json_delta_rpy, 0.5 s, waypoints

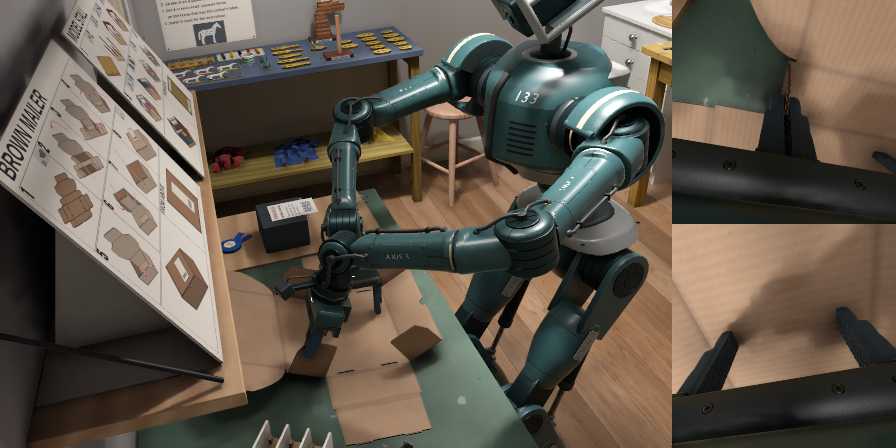R 489 20 15, 0 0 -100, 98 -20 0, 96. L 623 155 77, 35 -6 -94, -21 -98 -2, 3. Base. Camera 850 1035 884, -28 -81 -52, -93 37 -9

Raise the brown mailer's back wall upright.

{"right": {"position": {"x": 0.0, "y": -2.1, "z": -20.0}, "rotation": {"roll": -0.1, "pitch": 0.0, "yaw": -0.8}}, "left": {"position": {"x": -52.9, "y": 10.7, "z": -7.9}, "rotation": {"roll": 0.1, "pitch": 0.5, "yaw": -0.6}, "grip": 0.05}, "base": {"forward": -0.1, "left": -0.1, "turn_left": 0.0}}
